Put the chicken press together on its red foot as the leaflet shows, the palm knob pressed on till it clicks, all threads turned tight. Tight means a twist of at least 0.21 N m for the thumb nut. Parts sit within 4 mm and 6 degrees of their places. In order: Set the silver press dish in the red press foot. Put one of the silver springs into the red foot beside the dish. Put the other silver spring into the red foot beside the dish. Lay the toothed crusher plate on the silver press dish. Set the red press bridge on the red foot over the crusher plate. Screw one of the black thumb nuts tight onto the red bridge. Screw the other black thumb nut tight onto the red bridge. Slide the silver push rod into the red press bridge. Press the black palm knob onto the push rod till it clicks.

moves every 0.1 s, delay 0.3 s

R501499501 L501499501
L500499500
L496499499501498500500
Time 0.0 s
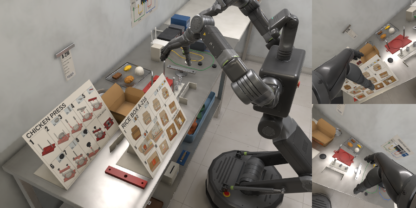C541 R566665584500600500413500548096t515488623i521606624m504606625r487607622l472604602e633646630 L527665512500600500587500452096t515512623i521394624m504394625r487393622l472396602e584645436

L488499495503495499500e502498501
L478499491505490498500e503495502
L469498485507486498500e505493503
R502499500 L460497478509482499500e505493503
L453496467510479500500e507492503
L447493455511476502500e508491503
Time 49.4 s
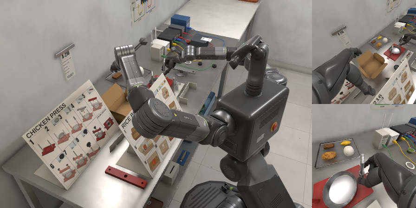C541 R517744612449584482469502595022t515521624i515572626m506544570r490541563l478540557e628701586 L475677501528593524565500424096t515524617i521383617m504382618r488382615l472385595e501646397

R529475487500488501500
R534482471500483501500l501500501e541491502
R532490459500479501500
R527496453501478500500
R517505452500478500500
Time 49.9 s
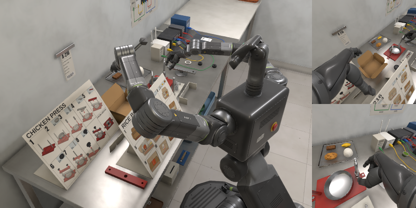C541 R526734610451584477460502592025t515519624i515575626m506544574r490541566l478539559e641696587 L475676501528593524565500424096t515524617i521383617m504382618r488382615l472385595e501646397

R508512454500478500500
R502518462500482501500
R500519473500487501500
R500515485500493500500
R500506493
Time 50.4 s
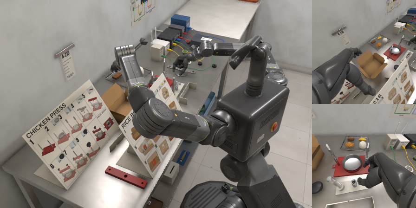C541 R536734591460584464434501575025t515519624i515575626m506544574r490541566l479539560e651697587 L475676501528593524565500424096t515524617i521383617m504382618r488382615l472385595e501647398

R501500497500499500500
R501499499
hold
R501502500t500504500i500494500
R501508500t500505500
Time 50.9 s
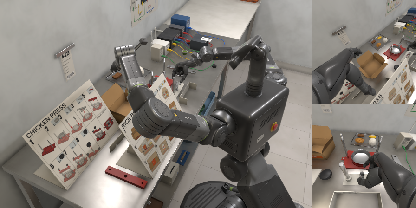C541 R536740583464584459425500566025t515519624i515575626m506544574r490541566l479539560e651700586 L475676501528593524565500424096t515524617i521383617m504382618r488382615l472385595e501647398

R501513499i500494500
R500513499t500504500i500494500
R500510499t500504500i500494500
R501506500t500504500i500493500
R501503500t500504500i501493500
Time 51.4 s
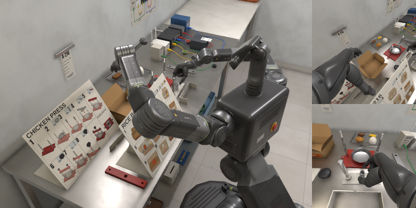C541 R536744583464584459425500566017t515524624i515568626m506544574r490541566l479539560e651702586 L475676501528593524565500424096t515524617i521383617m504382618r488382615l472385595e501647398

Rt500504500i501493500
R501500500t500504500i501493500
Rt500502499i501496498
Rt500508498i501491497m500500498r500500498l500500499
Rt501514496i502487495m500500497r500500497l500500497
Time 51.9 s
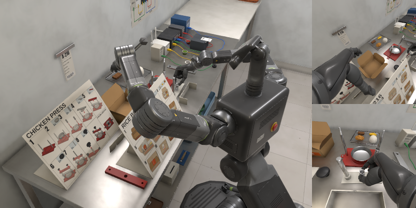C541 R535746583464584459425500566009t515528625i516560626m506544574r490541566l479539560e651703586 L475676501528593524565500424096t515524617i521383617m504382618r488382615l472385595e501647398

Rt501516496i502486495m500500497
Rt501516496i502485495m500500497r500500497l501500497
Rm500500497r500500497l501501498
Rm500500497l501501498
R501492499m500500497r500500497l500500498
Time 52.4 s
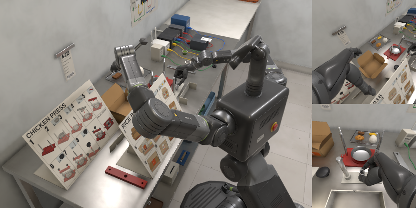C541 R536746583464584459425500566007t515529624i516559626m506544572r490540563l479539557e651703586 L475676501528593524565500424096t515524617i521383617m504382618r488382615l472385595e501647398

R501483499
R498470500500498501500m500500497r500500497l500500498
R495461500500496500500
R487453499500494500500m500500497r500501498l500501498e484479502
R480449498500494499500
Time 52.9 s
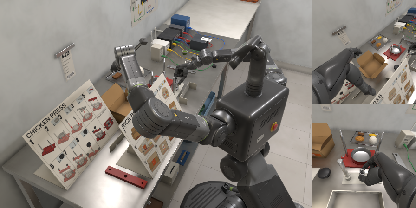C541 R536742583464584459425500566007t515529624i516559626m507544567r490540559l479540554e651702586 L475677501528593524565500424096t515524617i521383617m504382618r488382615l472385595e501647398

R472449498500493499500t502515495m500501497r499501499l500501499
R468452496500493499500
R463455494500492500500r499501499l500501499
R460457493500492500500
R456463491500492500500
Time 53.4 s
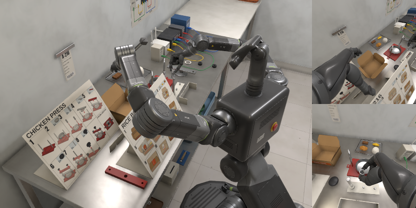C541 R527721582469584456419501559007t515530624i516559626m507545563r490541557l478541551e642693587 L475676501528593524565500424096t515524617i521383617m504382618r488382615l472385595e501646398

R453470489500492500500
R455481487500494500500
R461492488500496500500
R475501492501498500500
R490505497
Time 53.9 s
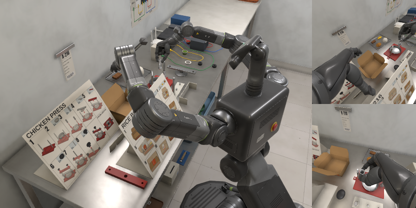C541 R507704578476584452412502547007t515530624i516559626m507545563r490542556l478542551e618685583 L475677501528593524565500424096t515524617i521383617m504382618r488382615l472385595e501646397

R500505500
hold
R502500500
hold
hold
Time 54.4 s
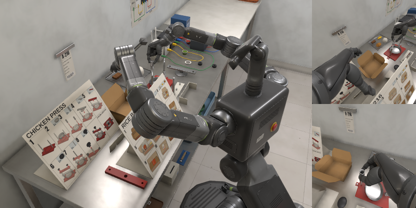C541 R498705576478585452411502545007t515530624i516559626m507545563r490542556l478542551e606685578 L475676501528593524565500424096t515524617i521383617m504382618r488382615l472385595e501646397

R501499499499500501500
R501500499
R501505499
R501511500
R502515500
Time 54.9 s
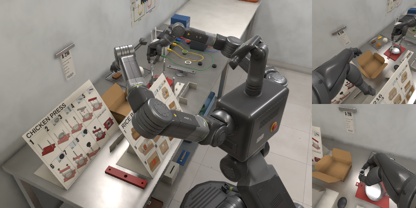C541 R498705575477584451411502545007t515530624i516559626m507545563r490542556l478542551e606685578 L474677501528593524565500424096t515524617i521383617m504382618r488382615l472385595e501646397

R502516500
R502515500
R502515500
R502509500
R501503500
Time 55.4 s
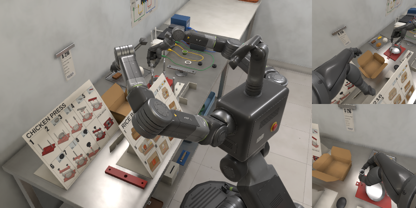C541 R497711575477584451411501545007t515530624i516559626m507545563r490542556l478542551e607688579 L474677501528593524565500424096t515524617i521383617m504382618r488382615l472385595e501646397

hold
R501499499
hold
R502503500
R502510500
R502521500
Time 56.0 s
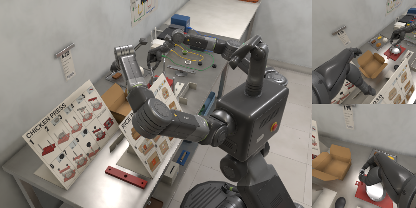C541 R497714575477584451411501545007t515530624i516559626m507545563r490542556l478542551e607690579 L475677501528593524565500424096t515524617i521383617m504382618r488382615l472385595e501646397

R502531500
R502538500e504517502
R501541500
R501541500
R501540500
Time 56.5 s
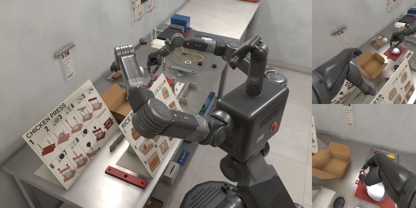C541 R498721575477584451411501545007t515530624i516559626m507545563r490542556l478542551e608694580 L475677501528593524565500424096t515524617i521383617m504382618r488382615l472385595e501646397

R502534500
R502524500
R502514500
hold
hold
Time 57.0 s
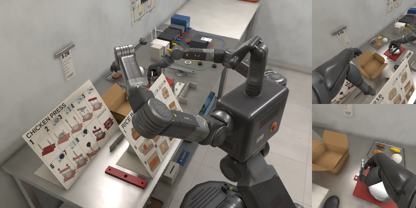C541 R497741575477584451411502545007t515530624i516559626m507545563r490542556l478542551e609703580 L475676501528593524565500424096t515524617i521383617m504382618r488382615l472385595e501647397

hold
Rt501510498i502488496r500501500
R501498500t501504499i501496499
Rt500499500i500501500r500499500
Rt500499500i500502500r500499500
R501499499t500499500i500502500
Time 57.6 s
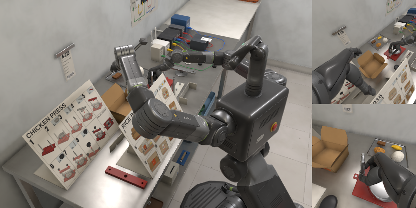C541 R498745575477584451411501545007t515530624i516559626m507545563r490542556l478542551e609705580 L475676501528593524565500424096t515524617i521383617m504382618r488382615l472385595e501647397

Rt500498500i500502500
Rt500495500i499506500m500500502r500500501l500499501
Rt500491500i499511499r500498503l501497503
Rt500494500m500499507r500499506l500499504
Rt500498500m500497506l500499503
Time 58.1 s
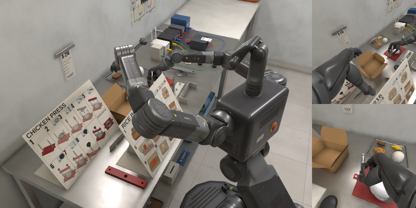C541 R497745575477584451411501545011t515527624i516562626m507545563r490542556l478542551e609705580 L475677501528593524565500424096t515524617i521383617m504382618r488382615l472385595e501647397

Rt500501500m500499508r500500503l501499505
Rt500500501i500502500l501499504
Rt500493501i501510502m499501514r500499503l501499504
Rt500481501i501521501m498510533r500500527l501497515
Rt500472499i503523500m497538548r498525553l499508538
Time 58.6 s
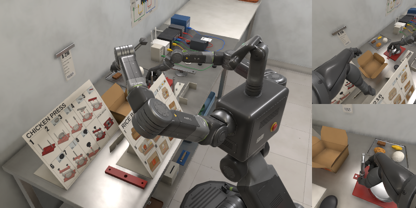C541 R497745575477584451411501545022t515521624i515573625m507543570r490540562l478539556e609705580 L475677501528593524565500424096t515524617i521383617m504382618r488382615l472385595e501647397

Rt500474497i503522497m497560538r497560553l495541547
Ri505513497m499552518r497561531l491563530
Rm500527502r500543506l494552507
Rm501509500r500517498l499526494
Ri501501500m501503500r501507498l500510495
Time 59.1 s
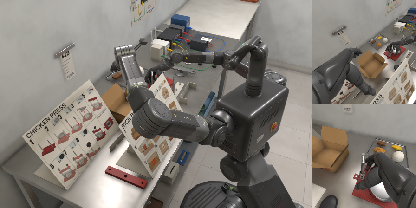C541 R497745575477584451411502545089t515491624i518602625m503589625r487578622l476560606e609705580 L475677501528593524565500424096t515524617i521383617m504382618r488382615l472385595e501647397

Rr500503499
Rl499506497
hold
Rl500502499
hold
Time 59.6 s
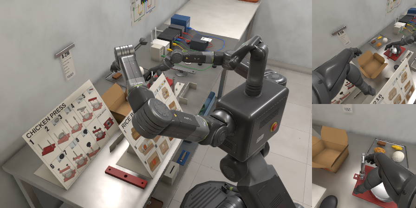C541 R497745575477584451411501545096t515488623i521606624m504606626r488606621l472601604e609705580 L475677501528593524565500424096t515524617i521383617m504382618r488382615l472385595e501647397

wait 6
R502489504500502500500t500505502i500497501m500499500r500498500l500499500
R503478509501504499500t500513502i500489502m500493500r500492500l500495503
R505461516502507498500t500517501i500484501m500488500r500487500l500492504
R507451519502510496500i500487500m500488500r500487500
R511444524502515494500t500509500i500490500m500488500r500487500l501493503
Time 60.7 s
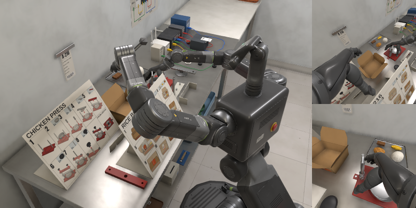C541 R498741577476584452412502547095t515492624i521602625m504604625r487604621l472603603e609703580 L474677501528593524565500424096t515524617i521383617m504382618r488382615l472385595e501647397

R515446525502518493500t500506500i500490500m500488500r500487500l501493503
R519453526503519492500t500507500i500495500m500488500r500494500l500489502
R522463525503519492500i500496500m500495500r500495500
R523472524503520492500t500504500i500498500m500496500r500497500l500494500
R523480523503520492500m500499500l500497500
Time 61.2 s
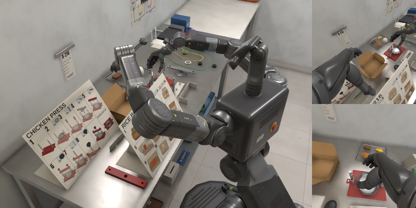C541 R503719588474588461426508566059t515509624i521582626m504584625r488583621l473589609e612686581 L475676501528593524565500424096t515524617i521383617m504382618r488382615l472385595e501647397

R524486522503520492500t500507500i500495500m500497500e506476497
R524492523503520492500t500501500i500499500m500499500l500499500
R525498523504520492500
R525504523503519491500
R525509523503519491500
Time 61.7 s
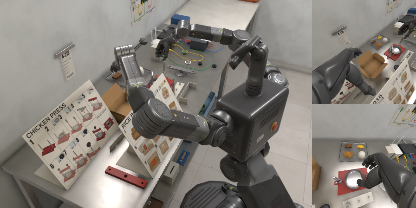C541 R512710598474593472449512585048t515516624i521578626m504580626r488581621l472582609e615677580 L475676501528593524565500424096t515524617i521383617m504382618r488382615l472385595e501647397

R526513524503520491500
R526517524504520492500
R526520524504520492500
R525525524503520492500
R525530525503520492500
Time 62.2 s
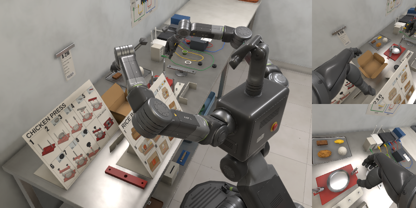C541 R524714610481597484481512598050t515514624i521579626m504580626r488580621l472582609e616672579 L474677501528593524565500424096t515524617i521383617m504382618r488382615l472385595e501646397

R525535525503520492500
R525539525503520492500
R524543524503519492500
R523545523503518492500
R519539518503515494500
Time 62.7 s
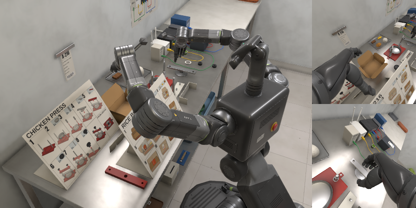C541 R535728622490599494515507599050t515514624i521579626m504580626r488580621l472582609e614675580 L475677501528593524565500424096t515524617i521383617m504382618r488382615l472385595e501646397

R514529512502511495500
R508516506
hold
hold
hold
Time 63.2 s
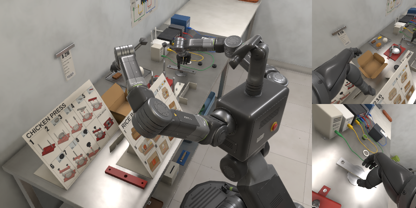C541 R544746632500600499540501592050t515514624i521579626m504580626r488580621l472582609e608685579 L475677501528593524565500424096t515524617i521383617m504382618r488382615l472385595e501646397

R502506500t500505500i500495500m500495500r500495500l500494500
R502513500501501501500
R502516500i500494500m500495500r500495500l500494500
R501512500t500504500i500494500m500495500r500495500l500494500
R502507500t500504500i500494500m500495500r500495500l500494500
R502504500t500504500i500494500m500495500r500495500l500495500
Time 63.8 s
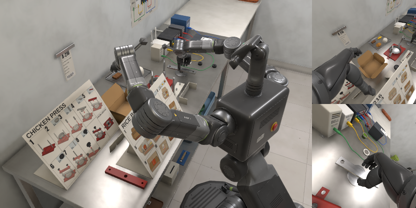C541 R545749632500600500540500592044t515517624i521576626m504576626r488577621l472578609e607687579 L475677501528593524565500424096t515524617i521383617m504382618r488382615l472385595e501646397

Rt500504500i500494500m500495500r500495500l500495500
R501501500t500504500i500494500m500495500r500495500l500495500
Rt500504500i500498500m500494500r500495500l500495500
Rt499500500m500494500r500495500l500495500
Rt500507498i500494498m500498499r500493500l500495500
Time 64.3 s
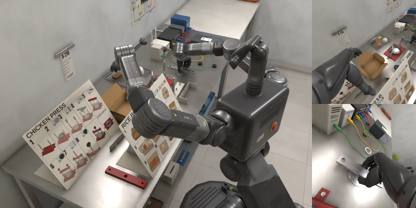C541 R545753632500600501541500591030t515523624i521567626m504569626r488569621l472570609e607689579 L475676501528593524565500424096t515524617i521383617m504382618r488382615l472385595e501646397

Rt502521494i499487496m500496497r500498499
Rt503534488i499482494m500493496r500496499
Rt504536486i499481493m500492496r501495498
R501499500500500500500i499480493m500491497r501495499
hold
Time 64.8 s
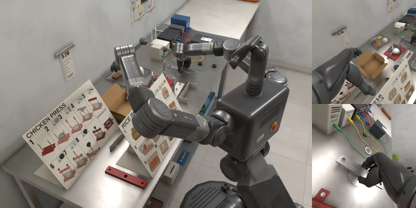C541 R545754632500600501541500591026t515524624i521564625m504565625r487564622l472562609e607689579 L475676501528593524565500424096t515524617i521383617m504382618r488382615l472385595e501646397

hold
R502490500500499500500t503534487r500495498
R501479499500496500500
R498462498500490500500
R495449495500484501500
